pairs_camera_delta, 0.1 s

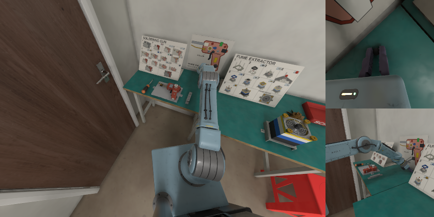R 435 -302 1031, 57 5 82, 60 66 -46, 15. Head -9 55. Camera 688, 0 -57 -82

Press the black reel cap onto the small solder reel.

position x=+0 y=+0 z=+0 grip=-15
